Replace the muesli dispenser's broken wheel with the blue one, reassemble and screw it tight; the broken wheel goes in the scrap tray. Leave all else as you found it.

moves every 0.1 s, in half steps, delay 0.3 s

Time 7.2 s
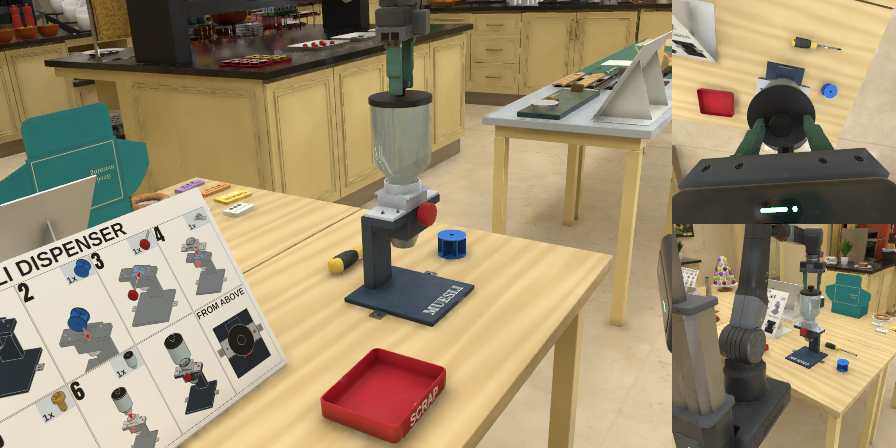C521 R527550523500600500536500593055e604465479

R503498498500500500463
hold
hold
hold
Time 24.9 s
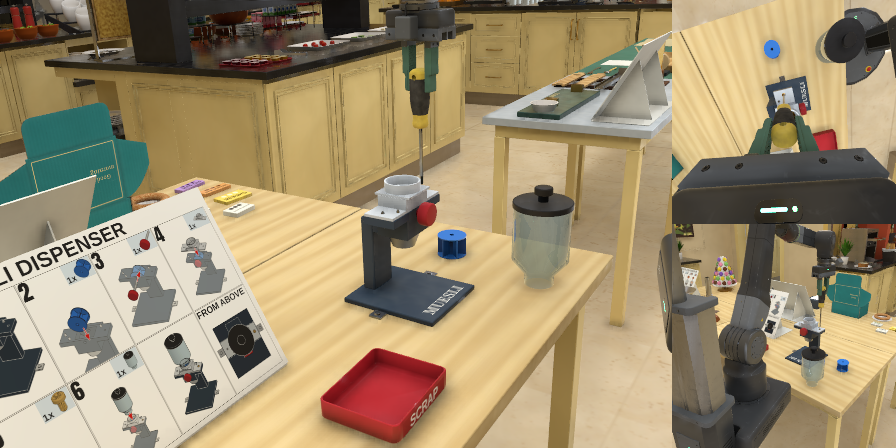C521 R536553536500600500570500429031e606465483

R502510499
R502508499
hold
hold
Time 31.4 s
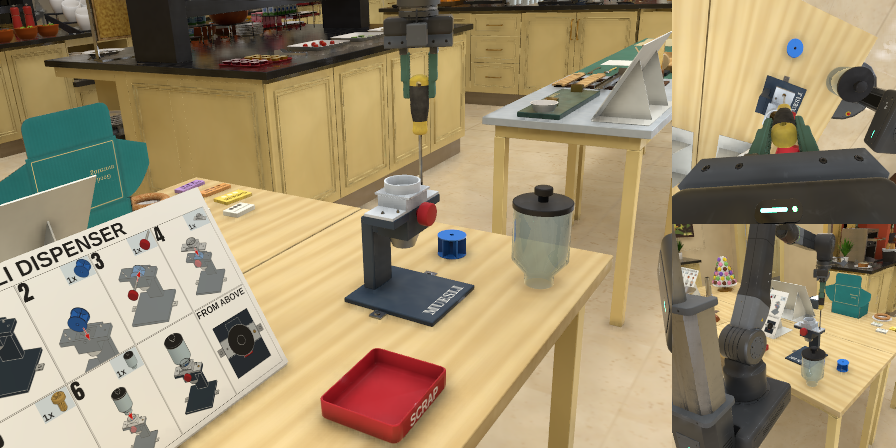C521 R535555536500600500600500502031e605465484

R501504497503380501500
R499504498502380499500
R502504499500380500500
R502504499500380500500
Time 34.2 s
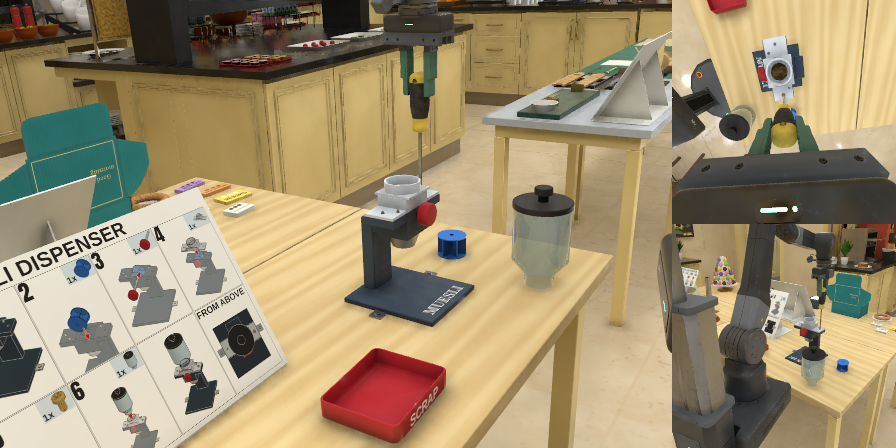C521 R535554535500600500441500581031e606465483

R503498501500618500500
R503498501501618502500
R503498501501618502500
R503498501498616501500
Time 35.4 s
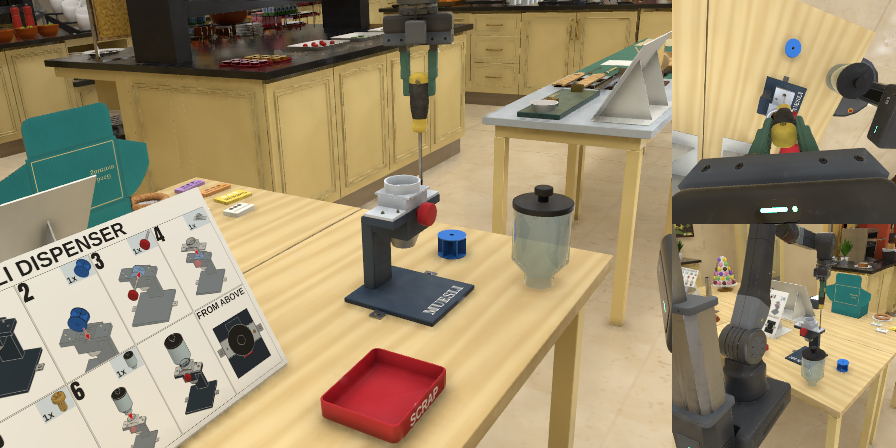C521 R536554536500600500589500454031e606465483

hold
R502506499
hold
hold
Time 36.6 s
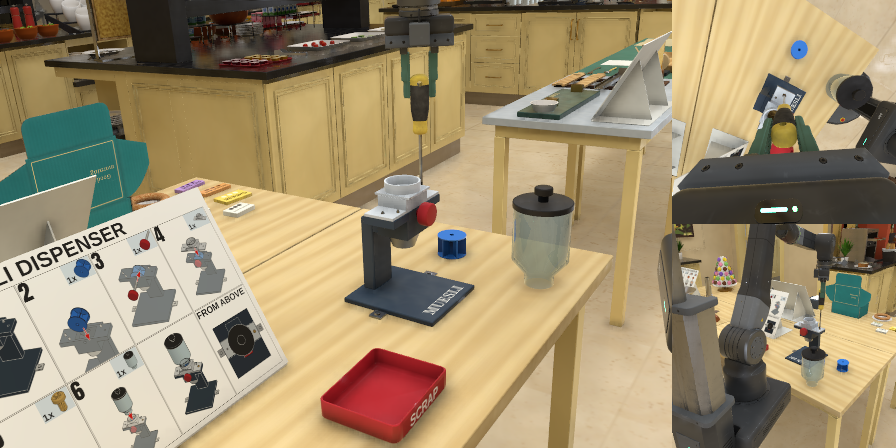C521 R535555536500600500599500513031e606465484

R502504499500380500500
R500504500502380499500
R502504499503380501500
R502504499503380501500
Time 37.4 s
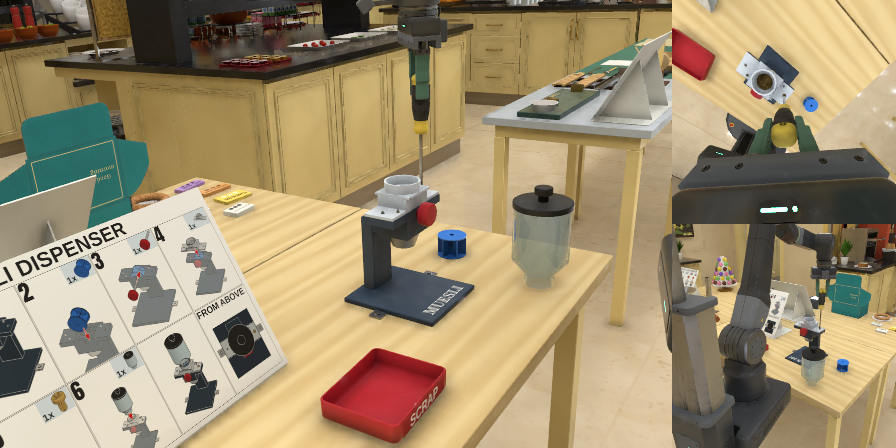C521 R535555535500600500466500594031e606465484

R503504501503378501500
R503504501501380502500
R501504502503380501500
R501504502503380501500
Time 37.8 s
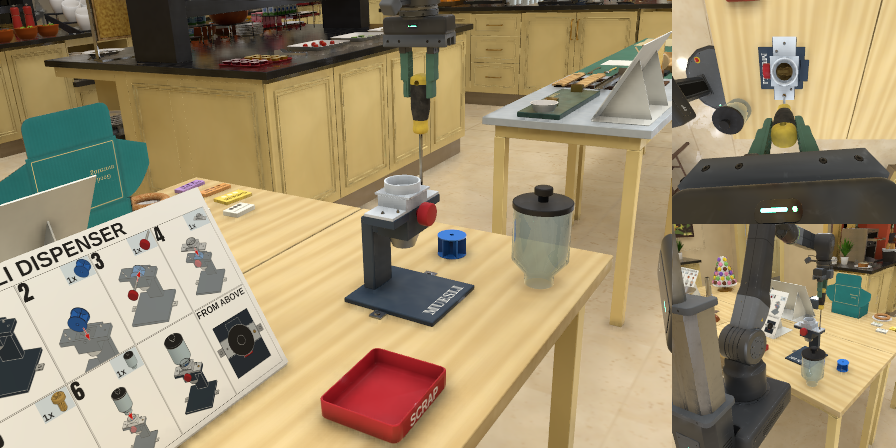C521 R536555535500600500405500532031e606465483

R501504502501382502500
R501504502501392502500
R502498499501432502500
R502492499501482502500
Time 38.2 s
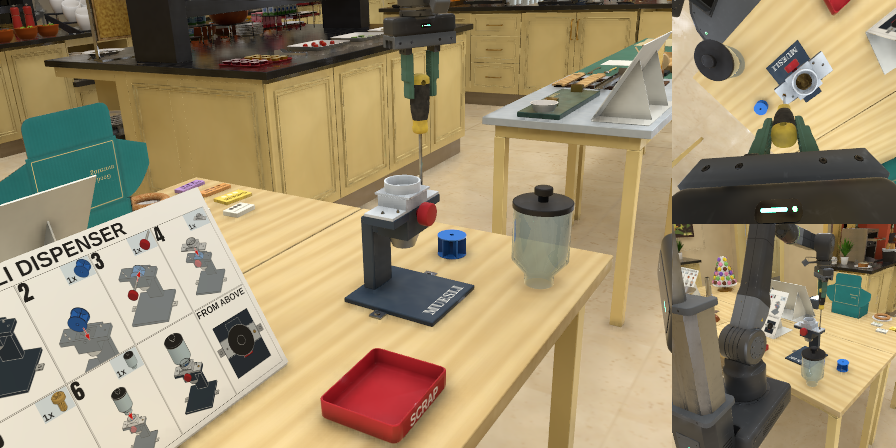C521 R536555535500600500415500447031e606465484

R502492499501542502500
R500494500501590502500
R501498497500610500500
R501498497500616500500
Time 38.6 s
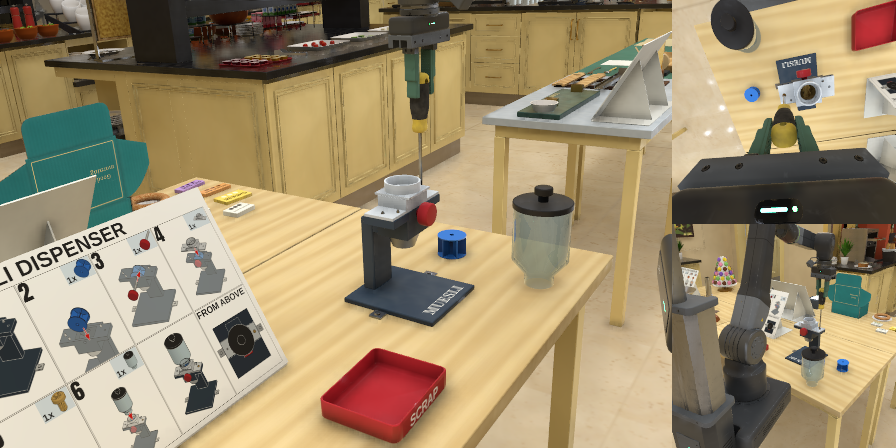C521 R536554535500600500424500435031e607464483

R501498497500618500500
R502498499500618500500
R500498500500618500500
R500498500500618500500
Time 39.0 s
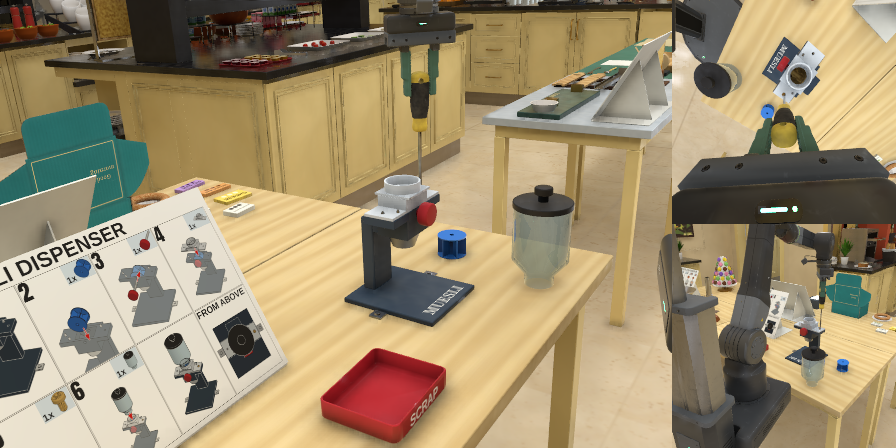C521 R535554535500600501401500515031e606464483

R502498499498618501500
R502498499498618501500
R503498501500618500500
R501498502500618500500
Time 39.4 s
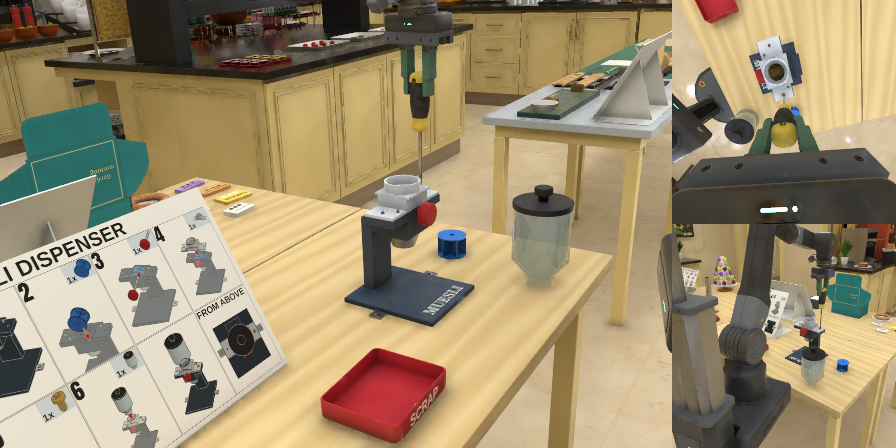C521 R535554535500600500450500587031e606465483

R502498499500618500500
R502498499500618500500
R503498501500618500500
R503498501500618500500
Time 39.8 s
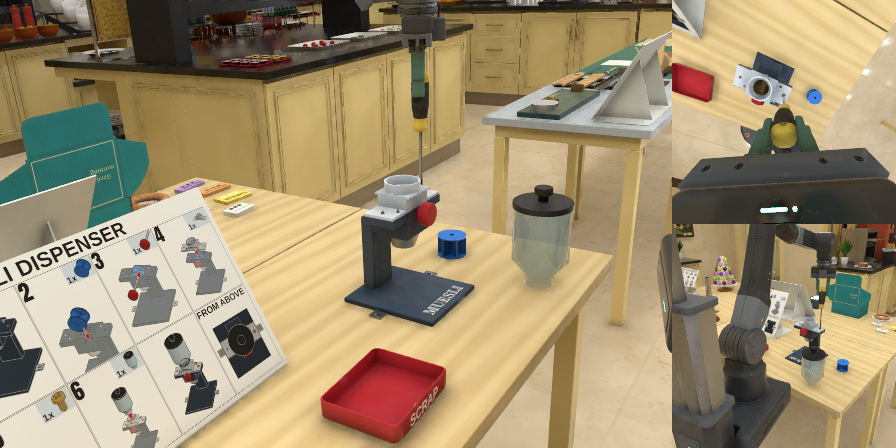C521 R535554536500600500536500593031e606465483

R504498499501618502500
R504498499501618502500
R503498498498618501500
R503498498498616501500
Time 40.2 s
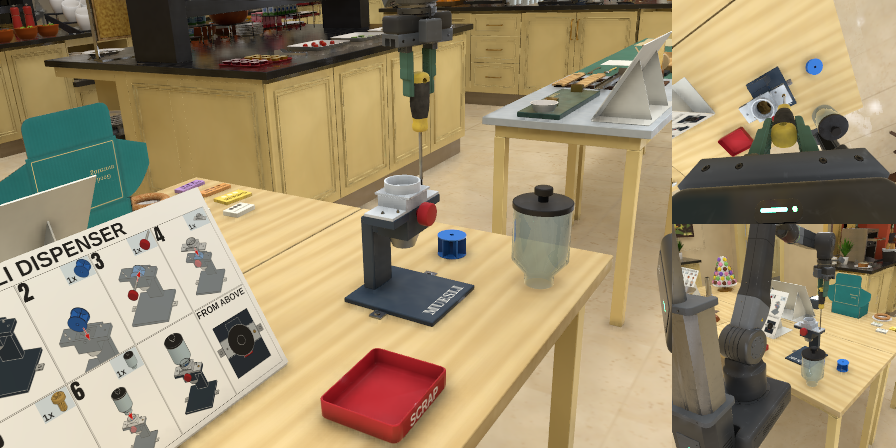C521 R535554536500600500595500530031e606465484

R504498499500616500500
R504498499500608500500
R502504499501566502500
R502510499501522502500
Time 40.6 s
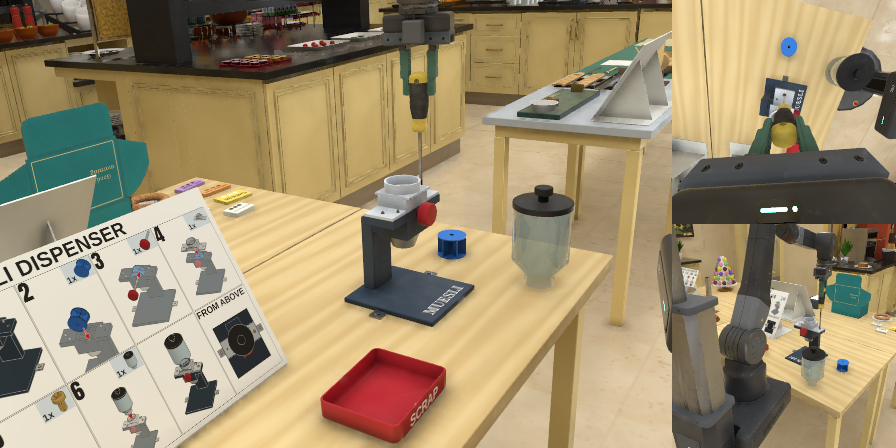C521 R536554536500600500584500445031e606465484

R502508499500504500500
R502506499
hold
hold
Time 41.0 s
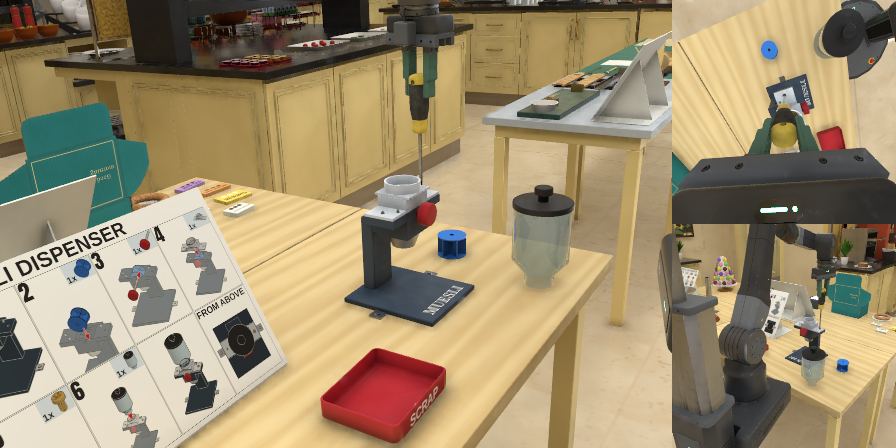C521 R536555536500600500564500423031e606465484

R500504500500452500500
R500504500502402499500
R500504500502384499500
R500504500501382502500
R500504500500380500500
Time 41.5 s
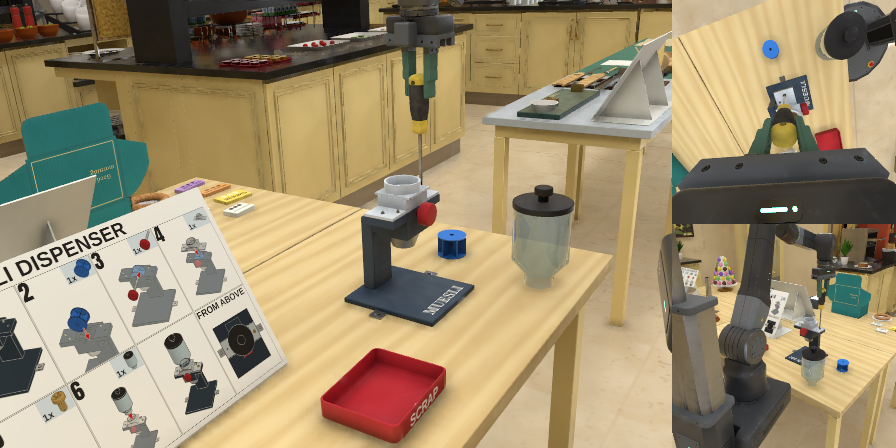C521 R536555536500600500580500440031e606465484

R500504500502380499500
R502504499503380501500
R502504499503378501500
R500504500502378499500
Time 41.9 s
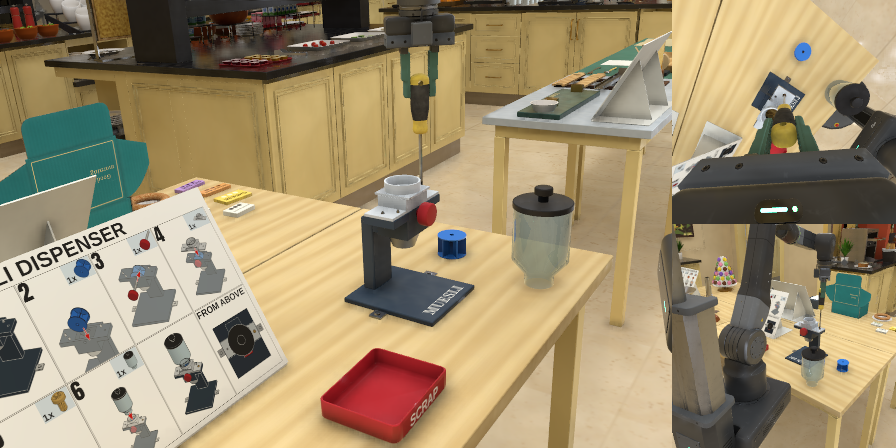C521 R535554536500600500597500524031e605465484

R500504500502380499500
R502504499503380501500
R502504499503380501500
R502504499503380501500
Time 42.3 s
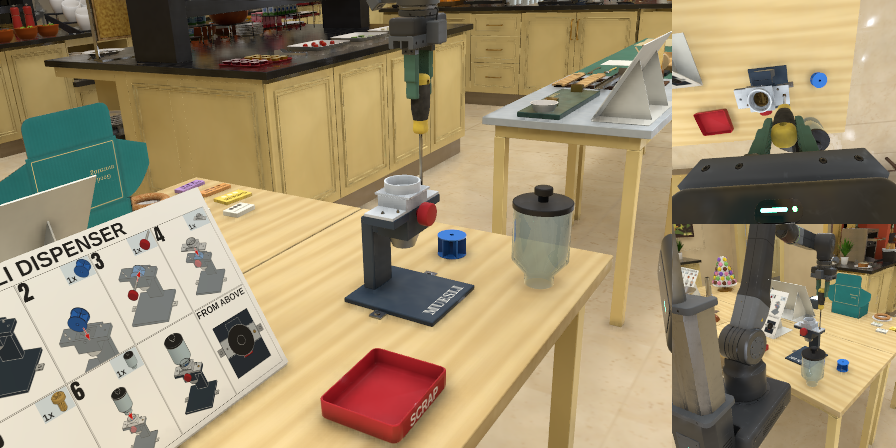C521 R535554535500600499542501591031e605465484

R502504499503380501500
R503504501503380501500
R503504501503380501500
R503504501503380501500
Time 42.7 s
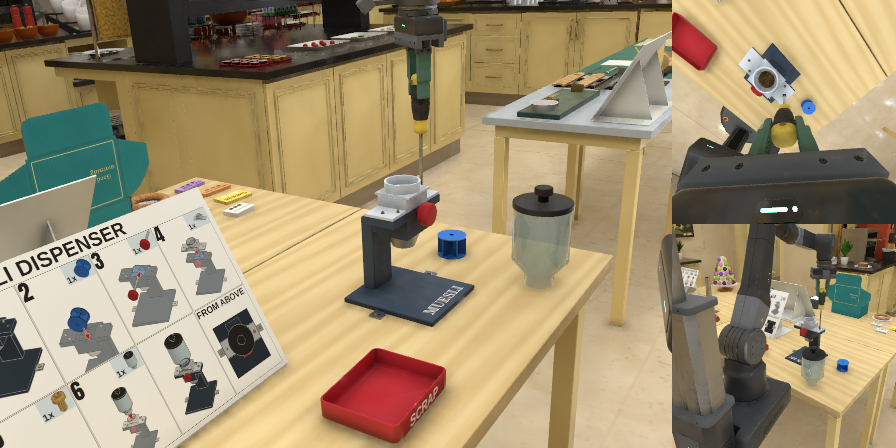C521 R535554535500600499456500590031e606465484

R503504501503378501500
R501504502503378501500
R501504502501380502500
R501504502501382502500
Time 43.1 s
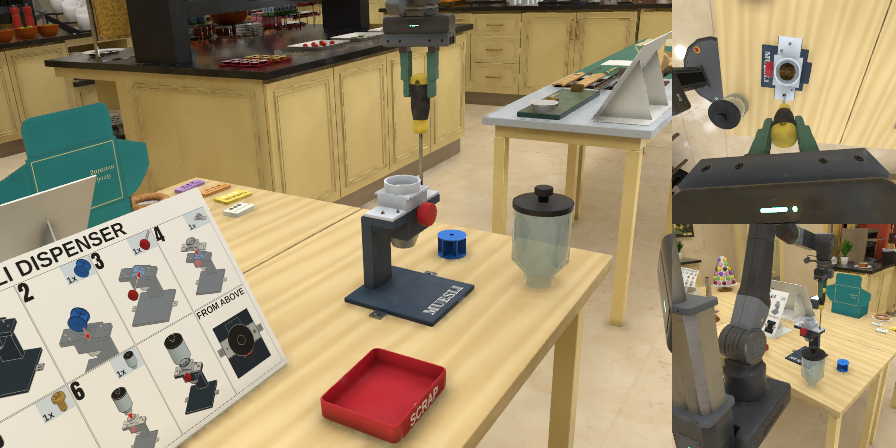C521 R536554535500600500402500522031e606465483

R501502502501390502500
R502498499501432502500
R502492499501482502500
R502492499501542502500
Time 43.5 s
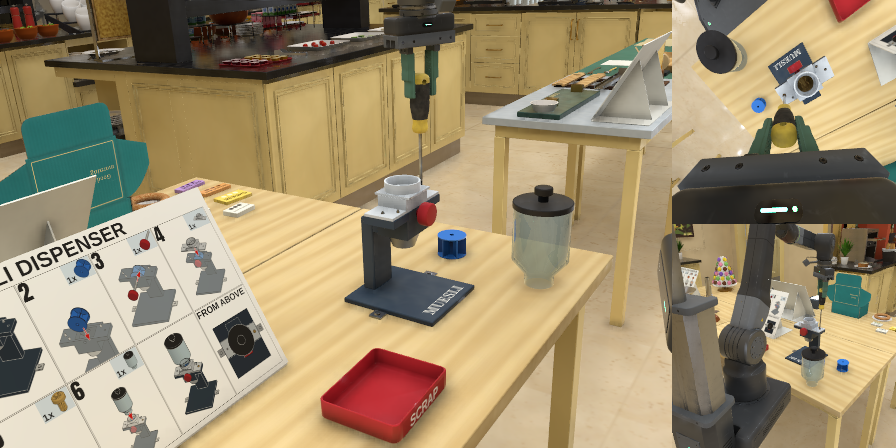C521 R536554535500600500421500439031e606465484

R502494499501590502500
R501498497500612500500
R501498497500616500500
R499498498500618500500
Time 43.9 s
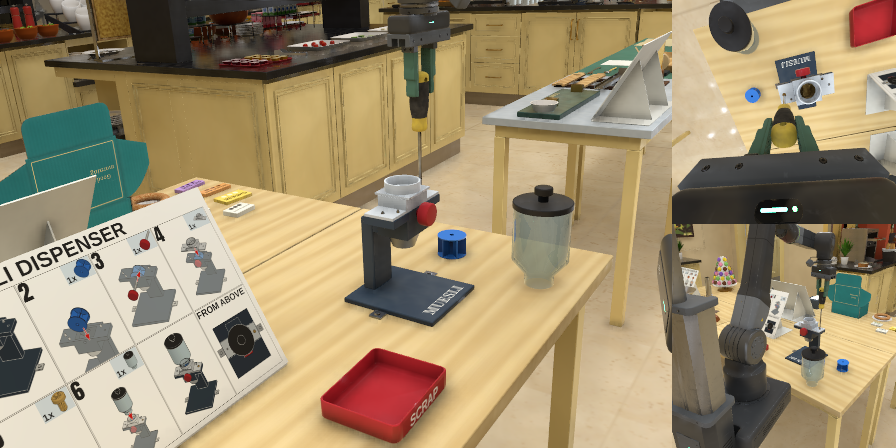C521 R536554535500600500418500442031e607464483

R500498500500618500500
R502498499500618500500
R502498499500618500500
R502498499500618500500
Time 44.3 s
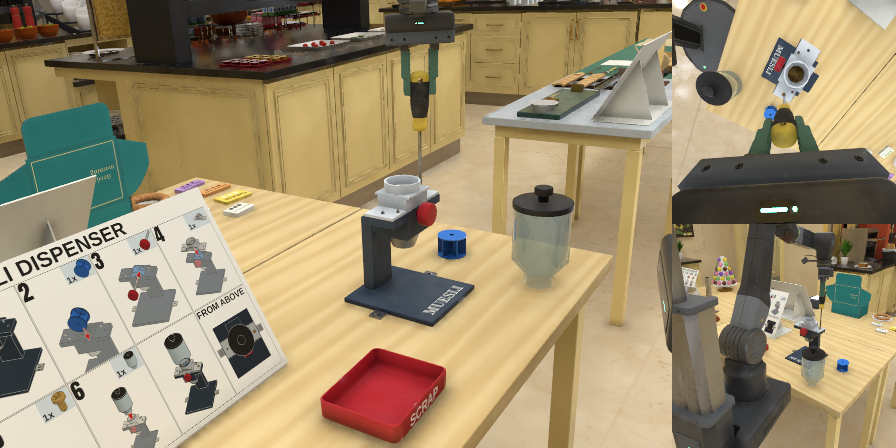C521 R535553535500600500404500527031e606465483

R500498500500618500500
R502498499500618500500
R503498501498618501500
R503498501498618501500
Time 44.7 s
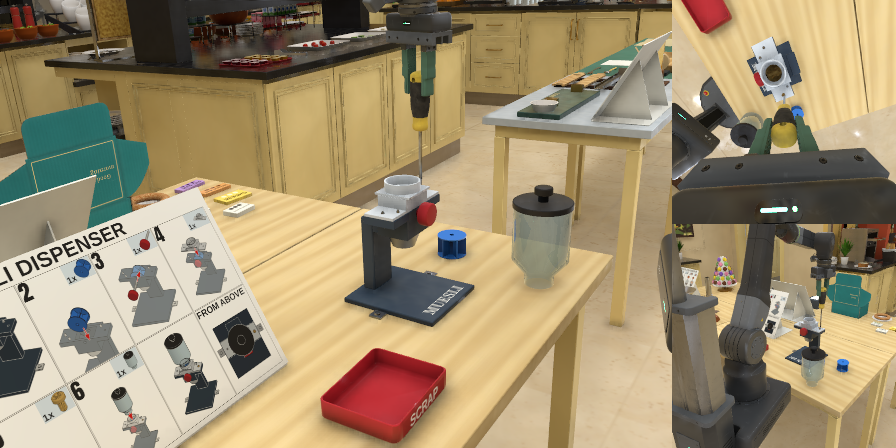C521 R535553535500600500460500592031e606465483

R503498501500618500500
R503498501500618500500
R502498499500616500500
R504498499500618500500
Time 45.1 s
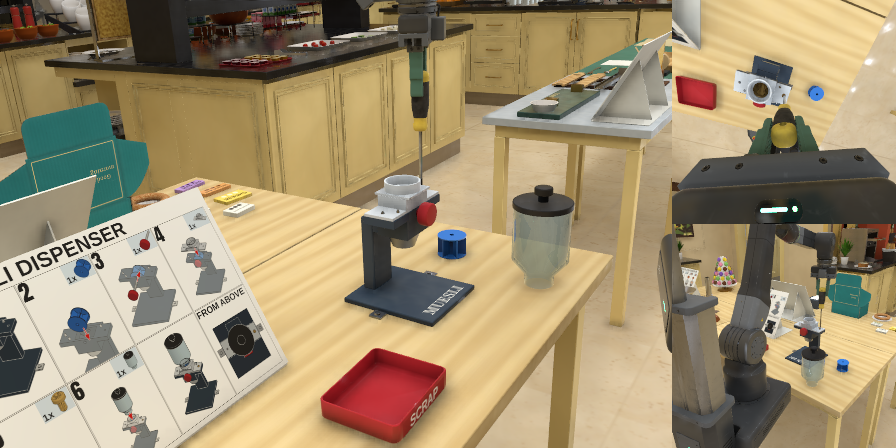C521 R535553536500600500547500588031e606465484

R504498499500618500500
R504498499501618502500
R503498498501618502500
R503498498500616500500
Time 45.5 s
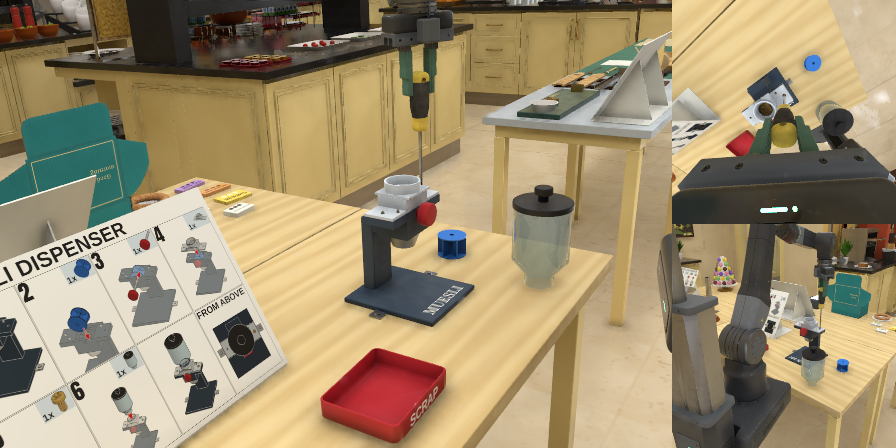C521 R535554536500600500598500519031e606465484

R502500499500606500500
R502504499500566500500
R503508498500524500500
hold
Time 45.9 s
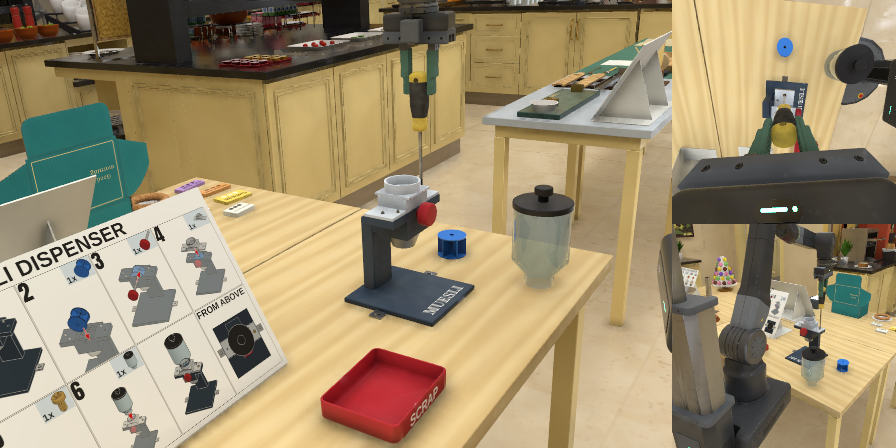C521 R536553536500600500578500437031e606465484

R502506499
hold
hold
R502504499501452502500
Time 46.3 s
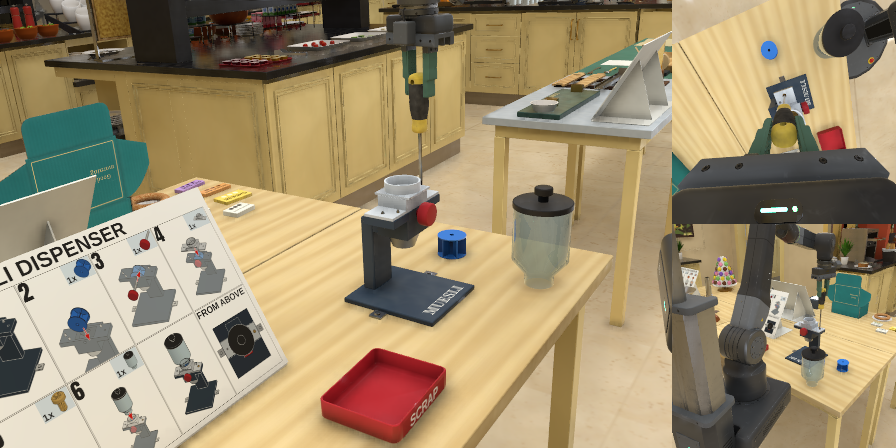C521 R536554536500600500564500423031e606465484

R500504500501402502500
R500504500500384500500
R500504500500382500500
R500504500502380499500
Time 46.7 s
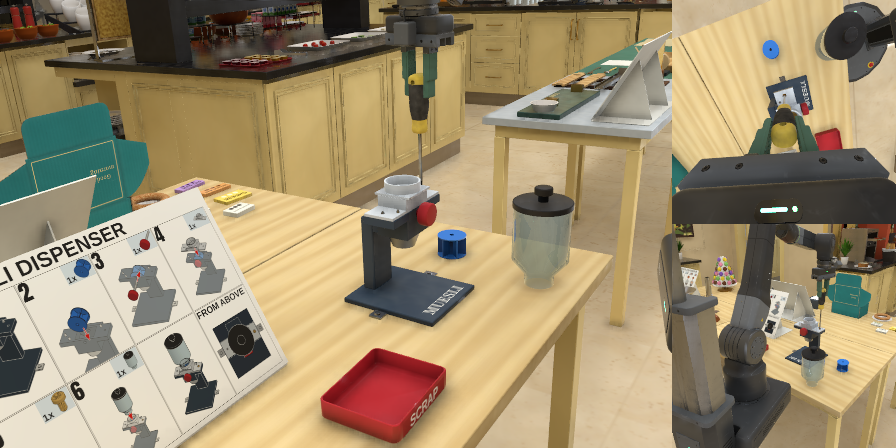C521 R536554536500600500580500440031e606465484

R500504500502380499500
R500504500502380499500
R502504499503380501500
R502504499503380501500
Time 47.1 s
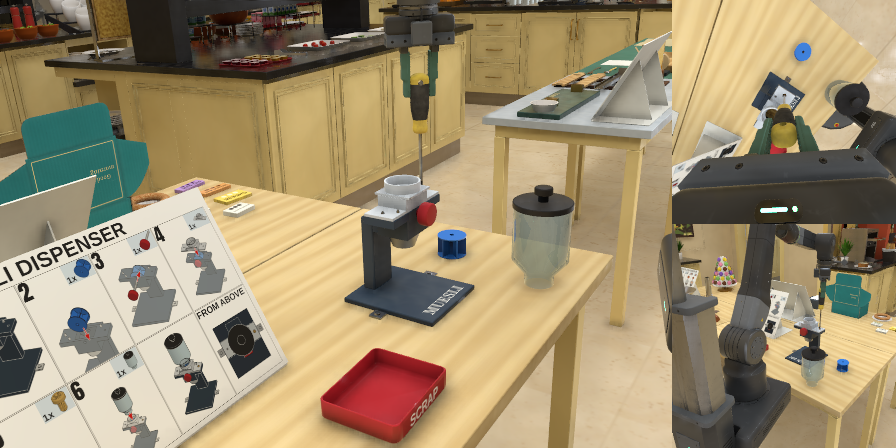C521 R535554536500600500597500524031e605465484

R502504499502380499500
R500504500502378499500
R502504499503378501500
R503504501503380501500
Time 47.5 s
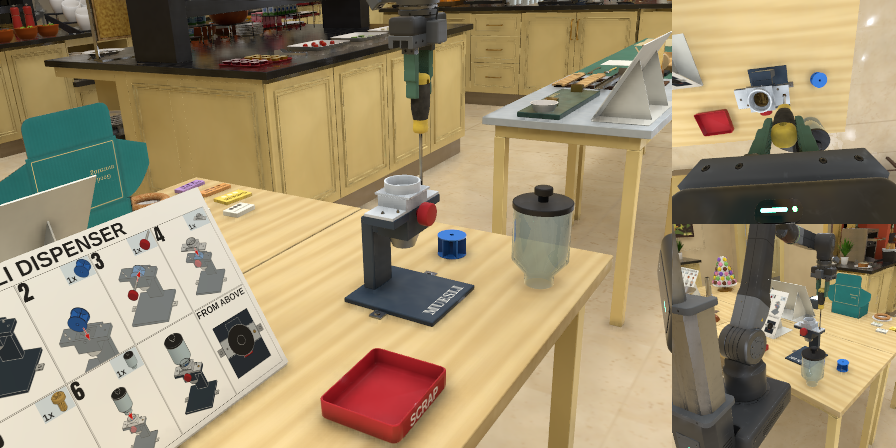C521 R535554535500600500542501591031e606465484

R503504501503380501500
R503504501503380501500
R503504501503380501500
R503504501503380501500
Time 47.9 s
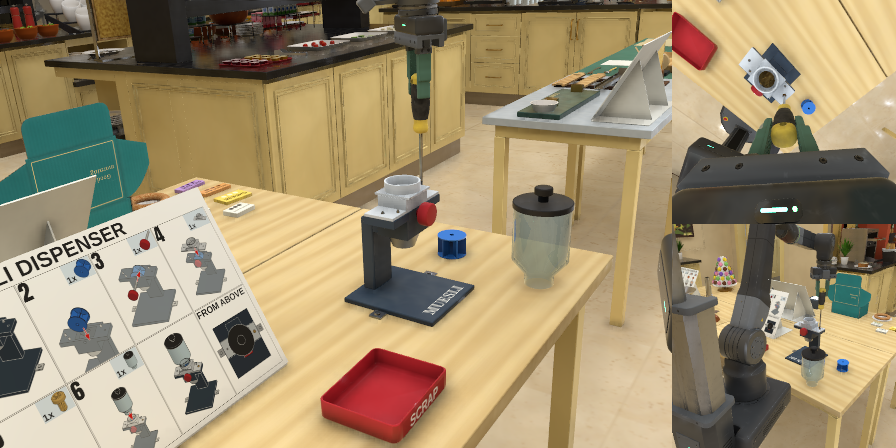C521 R535554535500600499456501590031e606465484

R501504502503380501500
R501504502503380501500
R501504502501380502500
R503504501501380502500
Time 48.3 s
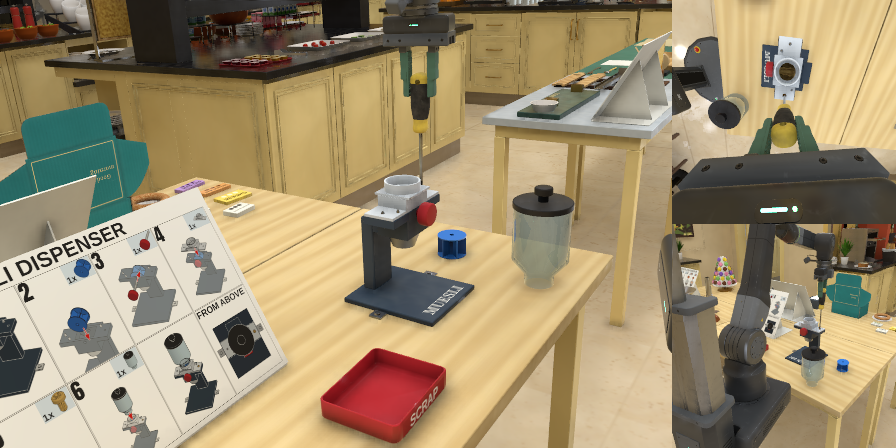C521 R536554535500600499402500522031e606465484

R503502501501390502500
R502498499501432502500
R500492500501482502500
R500492500501542502500
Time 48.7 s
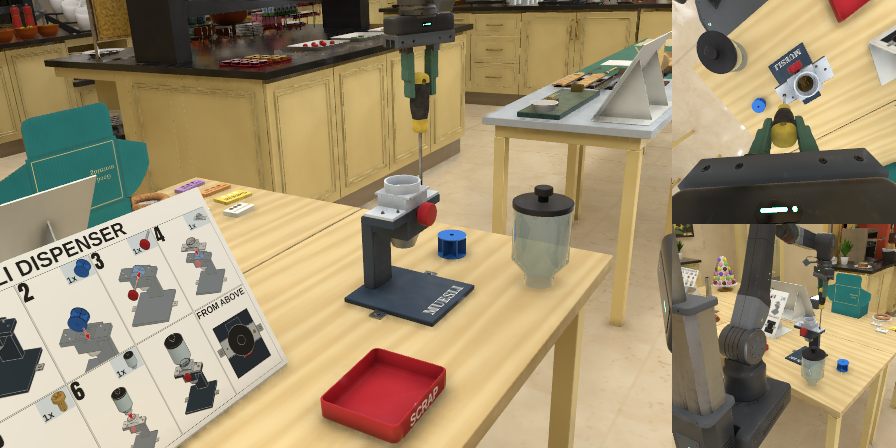C521 R536554535500600500421500439031e606465484

R502494499501590502500
R502496496500612500500
R501498497500616500500
R500498500500616500500
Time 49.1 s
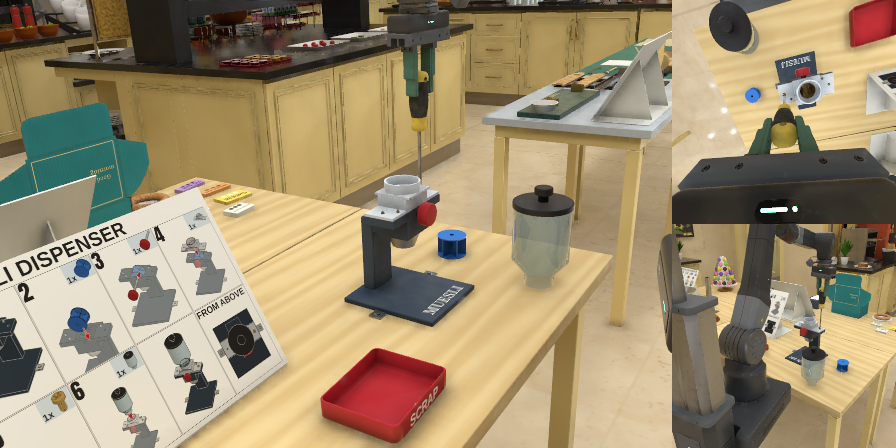C521 R536553535500600500418500442031e606465483

R502498499500618500500
R502498499500618500500
R502498499500618500500
R500498500500618500500
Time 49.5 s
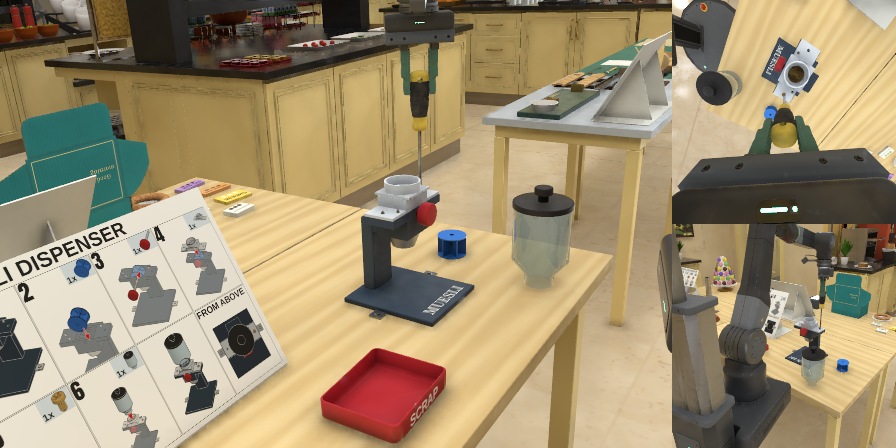C521 R535553535500600500403500526031e606465483

R500498500500618500500
R502498499500618500500
R502498499500618500500
R503498501500618500500
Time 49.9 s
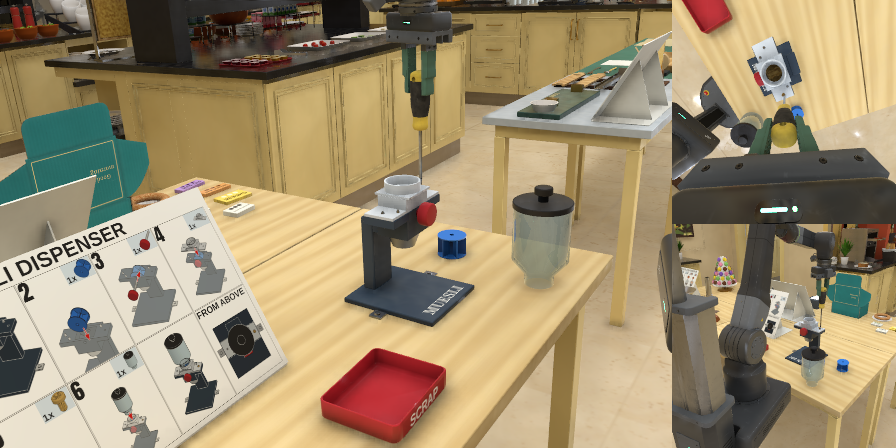C521 R535553535500600500460500592031e606465483

R503498501500618500500
R503498501501618502500
R504498499501618502500
R504498499498618501500
